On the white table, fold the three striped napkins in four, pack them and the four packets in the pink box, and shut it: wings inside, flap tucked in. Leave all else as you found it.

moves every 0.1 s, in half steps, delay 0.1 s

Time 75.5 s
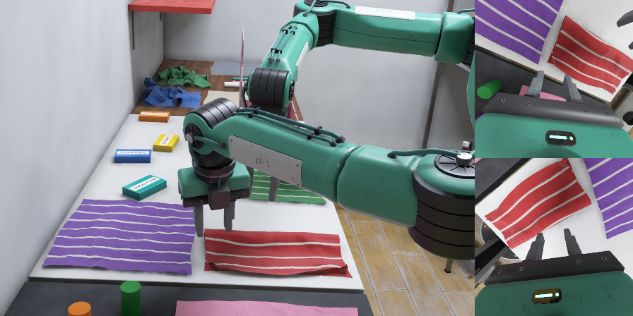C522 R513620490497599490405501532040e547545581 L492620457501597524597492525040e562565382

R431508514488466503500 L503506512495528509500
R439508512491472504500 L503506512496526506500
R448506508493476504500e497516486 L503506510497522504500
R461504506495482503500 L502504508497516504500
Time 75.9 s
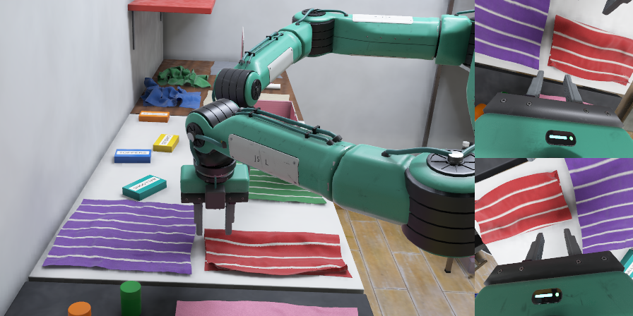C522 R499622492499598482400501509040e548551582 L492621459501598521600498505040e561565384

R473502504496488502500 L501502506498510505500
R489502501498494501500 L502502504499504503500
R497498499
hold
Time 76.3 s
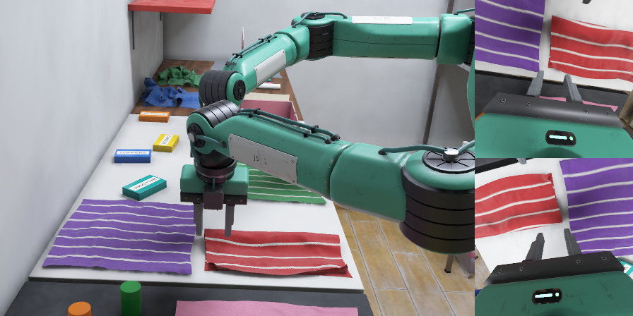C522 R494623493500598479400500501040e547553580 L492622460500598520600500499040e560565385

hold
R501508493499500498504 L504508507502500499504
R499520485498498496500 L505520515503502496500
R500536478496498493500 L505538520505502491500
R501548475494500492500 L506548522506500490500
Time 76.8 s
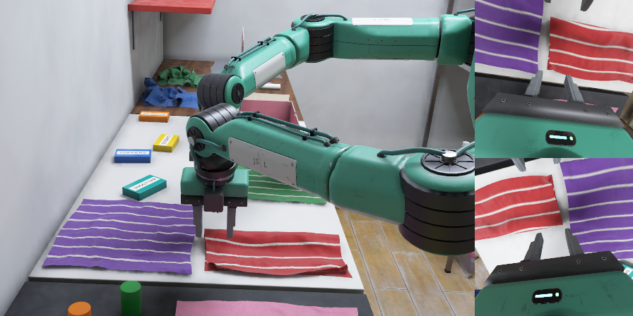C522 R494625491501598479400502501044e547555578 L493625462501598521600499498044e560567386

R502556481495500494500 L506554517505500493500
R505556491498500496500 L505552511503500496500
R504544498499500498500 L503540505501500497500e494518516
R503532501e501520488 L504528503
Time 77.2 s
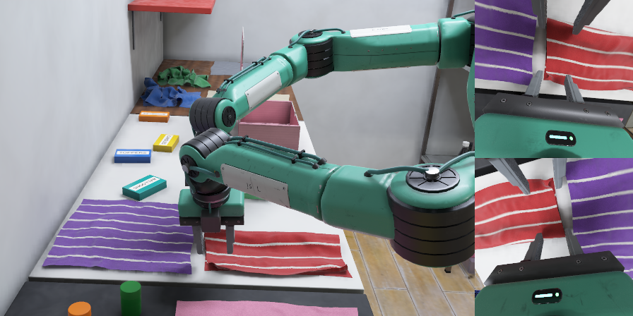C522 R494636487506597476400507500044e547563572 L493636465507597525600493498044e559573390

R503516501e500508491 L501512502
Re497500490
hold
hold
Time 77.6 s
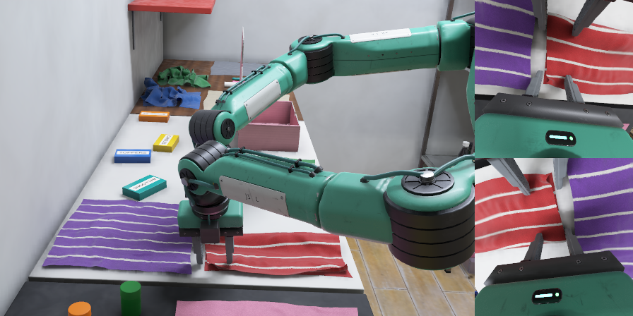C522 R494641487507597475400507500044e547565572 L493640465508596525600492498044e559575391

hold
hold
R503500501 L503500501
R503502501 L503502501
R503504501 L503504501
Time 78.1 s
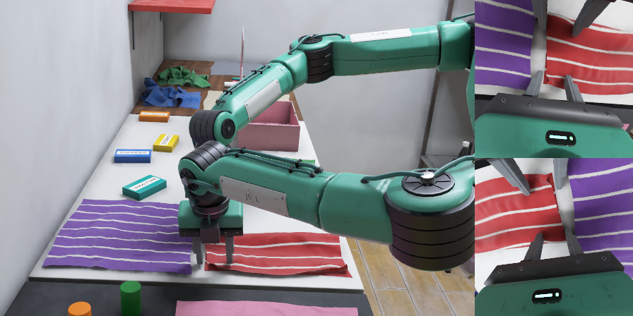C522 R494641487507597475400507500044e547565572 L493640465508596525600492498044e559575391

R503504501 L503504501
R503504501 L503506501
R503504501 L503504501
R503506501 L503504501
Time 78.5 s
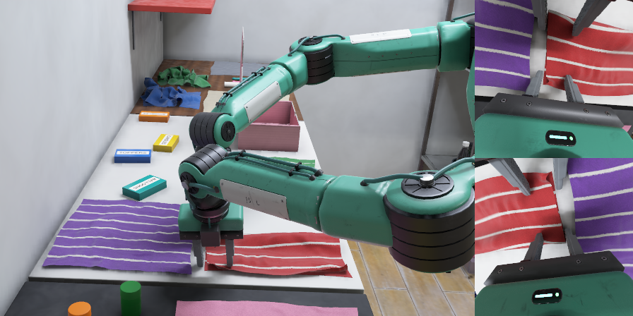C522 R494642487507597475400507500044e547566571 L493642465508597525600492498044e559575391

R503506501 L503506501
hold
hold
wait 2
R503504501499500498492 L503506501499500498492
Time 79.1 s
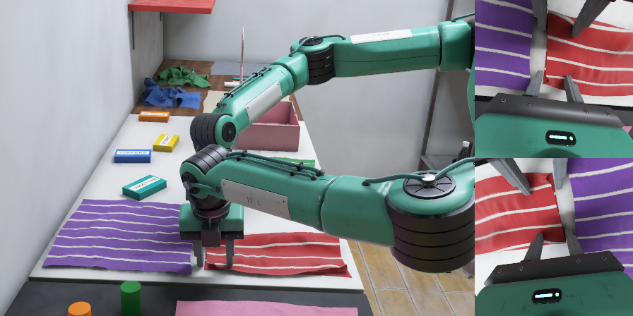C522 R494642487506597475400506501044e547566571 L493642465507597525600493498044e559576391

hold
R503504501502500499492 L505504502499500498492
hold
R503504501500500500492 L507504501501502497492
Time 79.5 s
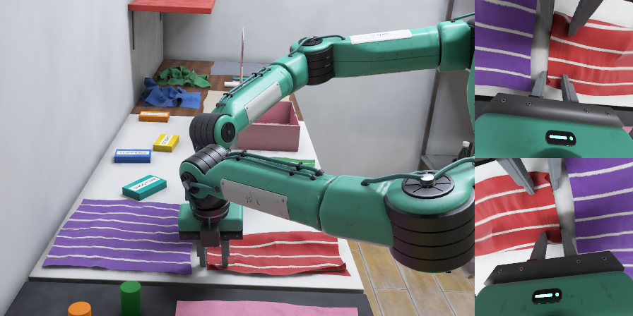C522 R494643487506597476400507501028e547566571 L493642465507597524600494498030e559575391

hold
R504504503499500498492 L505504502501500497492
hold
R504504500500500500495 L504504500499500498493
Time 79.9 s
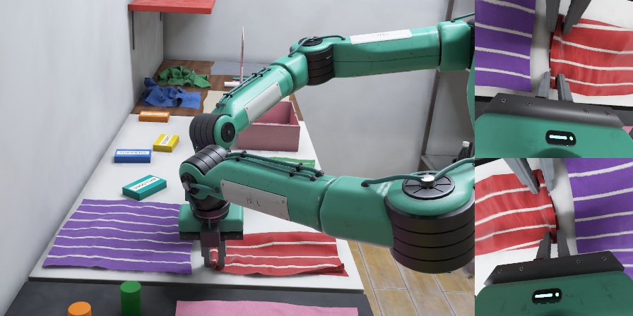C522 R494643487506597475400507501013e547567571 L493642465507597525600493498015e559576391

hold
R503504501500498500497 L503506501500500500496
hold
L503504501
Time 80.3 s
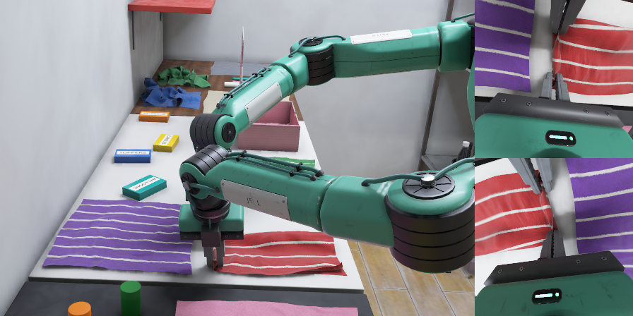C522 R494643487506597475400507500002e547567571 L494642465507597525600493498008e559576392

hold
R501504502502500499497 L503504501500500500497
hold
L502506499500500500497
hold
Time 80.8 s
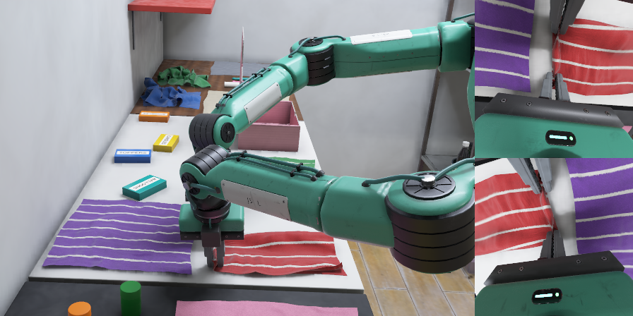C522 R494643487507597476400507500002e547567571 L494642465508596525600493497008e559576391

L503504501
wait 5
R505498502500502500500 L504498500
R508490503 L507490501
R512476503 L512476501
R516466501498500501500 L518466500499500498497
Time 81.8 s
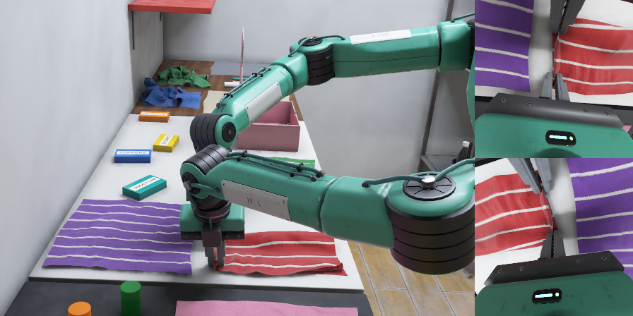C522 R494642487507597476400507501002e547566572 L494641465508597525600493497007e560576391

R522462500 L521462498
R522464500 L522466500
R522468500 L523468502
R525470501e501484511 L525470501
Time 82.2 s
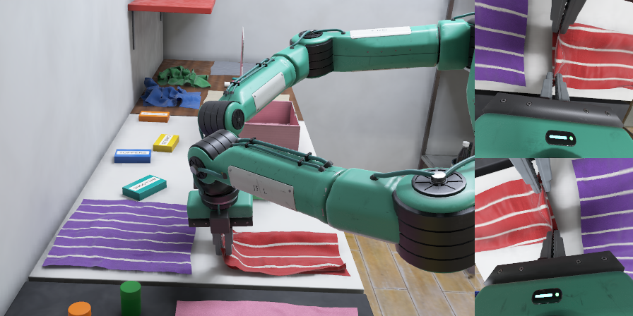C522 R499634487506597475400507501002e547562577 L498634465508597525600492497007e561572387

R530472501e499478512 L527470500
R530472501499500498500e501484511 L528472502e505488487
R525480501 L525480501
R516484501 L518484500
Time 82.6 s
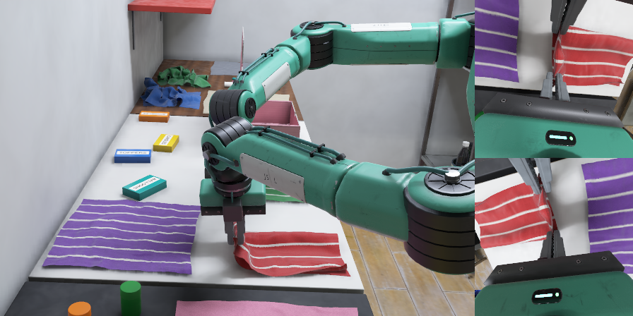C522 R504629487507596475400507501002e547558580 L504628465508597525600492497007e562569383

R511494499 L512494501
hold
R503498501
hold
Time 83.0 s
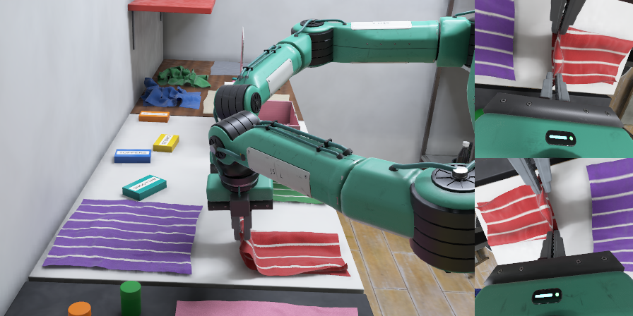C522 R506628486507596475400508501002e548557580 L505627465508597525600492497007e563569382

R503496501 L504498500
R509492500501500502500 L512492501499500503500
R521486501500500504500 L521486501
R531480500500502504500 L531480500500498504500
R540478500501502506500 L540478500501498506500
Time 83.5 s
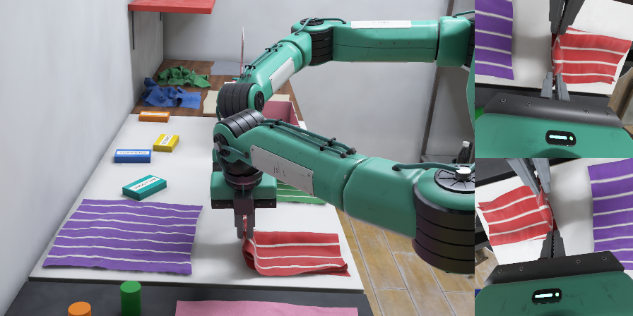C522 R508626486506597475400506501002e548556582 L507626465507597524600493498007e564568381

R545482500501500506500 L546482502500498509500
R549488500499500507500e503484516 L547488501500500509500
R549492500500500509500 L549492500500500509500
R549494500501500511500 L549494500500498509500
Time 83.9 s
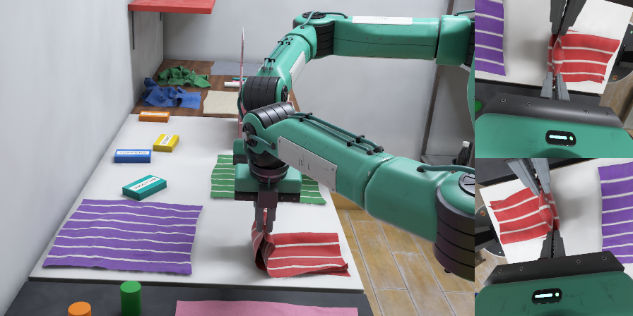C522 R516623486501597475400501502002e549553586 L516622465501597524600499499007e568567375

R548498499501502511500 L549498500501498511500
R548502499501502511500 L550502502501500511500
R547508501501502511500 L549508500501500511500e517498480
R547512501499502512500 L547512500501498511500e519502480
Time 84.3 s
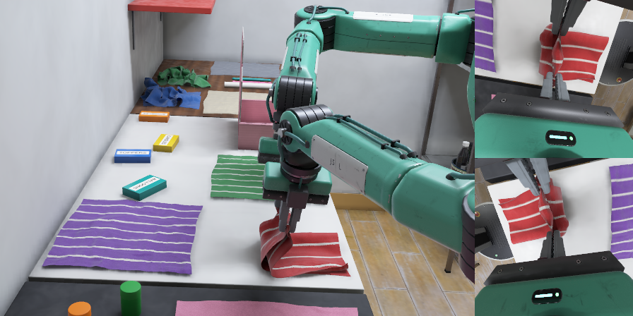C522 R527623486493597476400493503002e549550589 L527622465493597525600507500007e572568369

R545516500499502512500 L546516502499498512500
R544520499500500513500 L545522500499498512500
R542526500500500513500e498506492 L540524500500500513500e511510495
R538526499502502513500 L538526501500500513500e517520489
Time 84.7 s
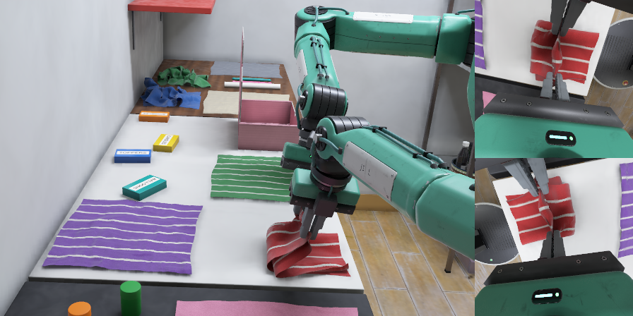C522 R536626486483596476401484504002e550551590 L536626465484596524599516501007e577569365

R530522501501502511500 L531522500500498509500e515518490
R522516500499500507500 L522516500501498506500
R512510501500500504500 L512510501
L504502503
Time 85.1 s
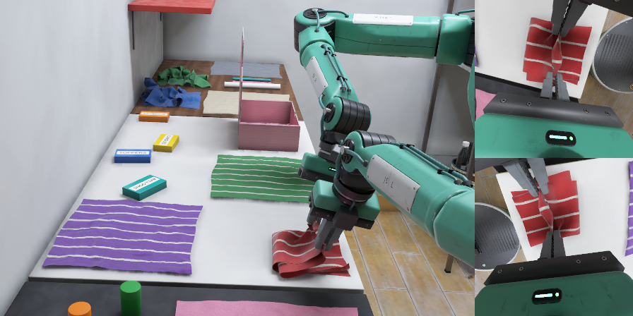C522 R542631486476594476403476504002e549553588 L542631465477594524597524502007e580572362

hold
hold
R508502503499500503500 L507500501500500504500
R514506502500502504500 L513504500501500506500
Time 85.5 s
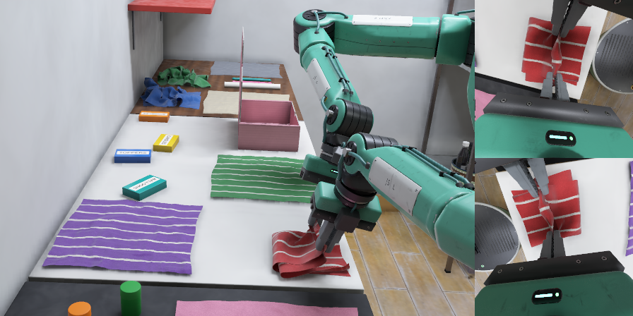C522 R543632486475594476403475504002e549553587 L542631465476594524597524502007e580572362

R521512503500502509500 L520510499500500509500
R526514503499500512500 L522514500501498511500
R528516502499500512500 L525516501501498511500
R528514502500502509500 L525514501501500511500
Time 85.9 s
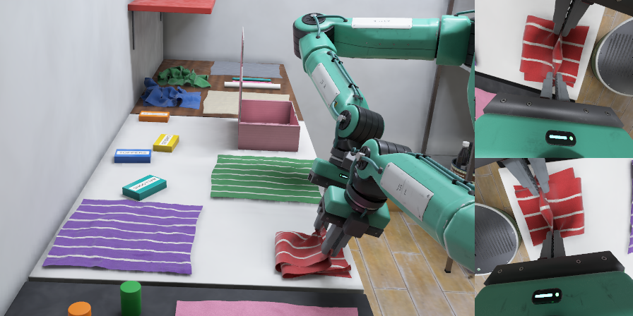C522 R546634486470592476405470505002e549556587 L546633465470592525595530503007e582575361

R523512502500502509500 L522512500500500509500
R516508501499500507500 L515508499499500507500
R508504503 L509504500
hold
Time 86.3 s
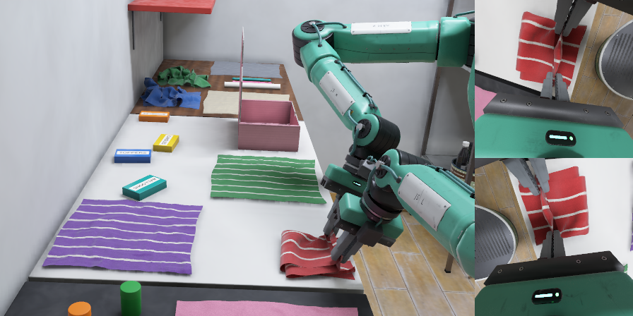C522 R551637486463590476407464506002e549560585 L550636464464590525593537503007e585578360

hold
hold
R503498501500500500530 L501498502500500500525
hold
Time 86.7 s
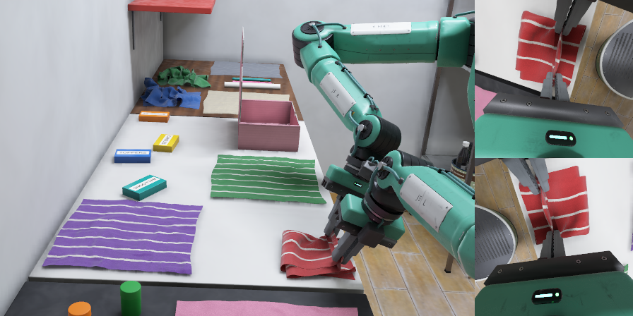C522 R551637486464590476407464506004e549560585 L550637464464590525593537503008e585578360

hold
hold
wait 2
R512492501 L512492501
R522484500 L524484499
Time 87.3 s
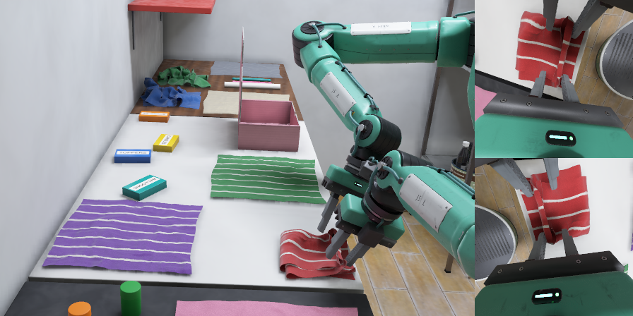C522 R551637486464590476407464506032e549559585 L550637465464590525593537503032e585578360

R533474499 L536474500500498500500
R537466502500502500500 L538466501502496499500
R528460507497510490500 L525458501502490490500
R516456514495518480500 L507454501503482479500
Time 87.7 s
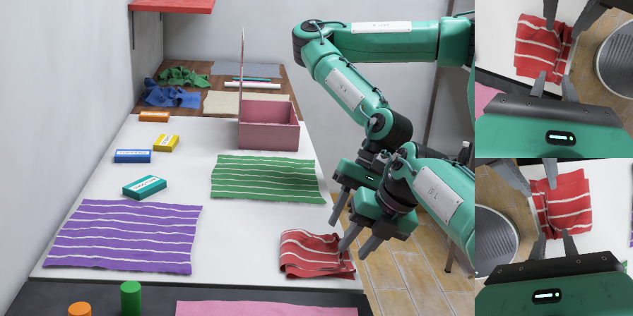C522 R557632486463590476407464507032e549558584 L556632464464590525593536504032e586577359

R507456528495524476500e509474542 L495450504505478473500
R507458537494524474500 L490452507505476473500
R508462539494522474500 L489456505506476475500
R508468539494522474500 L487462506504478476500
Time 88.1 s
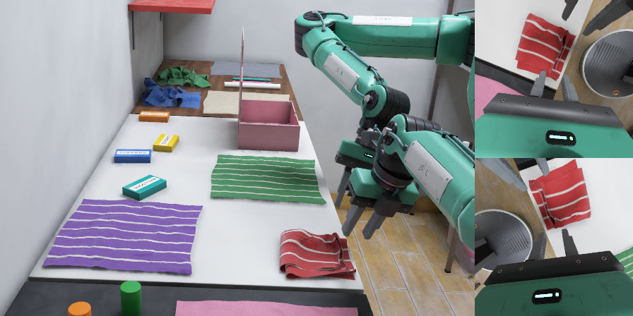C522 R560622492477595478405483525032e552553595 L556621465478595523596517522032e581571361

R506478535496526478500 L487472504503476479500e480480514
R505484533498528483500 L485482505502472481500
R503488530501530488500 L485488505498470487500
R502490526503532492500 L483490506496468493500
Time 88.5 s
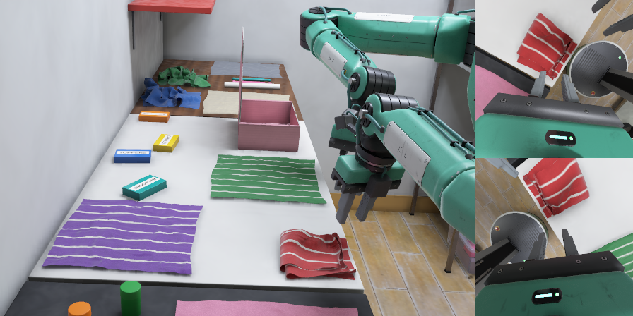C522 R560618499487597478409497541032e555552602 L553616465488597522592503538032e578568363

R502492528505534491500 L481490507497466495500
R502492528504534494500 L482490509496466493500
R502490526504534494500e505490511 L480490510495466494500
R502492526504534494500 L479492512495466494500
